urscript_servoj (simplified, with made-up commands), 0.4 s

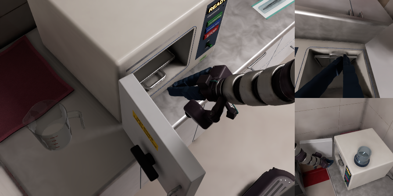R joints -26 17 -18 29 23 -10 19, 622 319 1044, 71 19 -68, -32 95 -6, 0. Torso joints 397. Camera 266 785 2009, 35 -35 -87, -68 -73 2
servoj([-0.4623, 0.2981, -0.3198, 0.5066, 0.4052, -0.1717, 0.3372])
rq_move(255)
set_torso([0.397])

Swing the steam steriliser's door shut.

servoj([-0.5978, 0.2127, -0.2195, 0.5292, 0.1149, -0.0860, 0.2553])
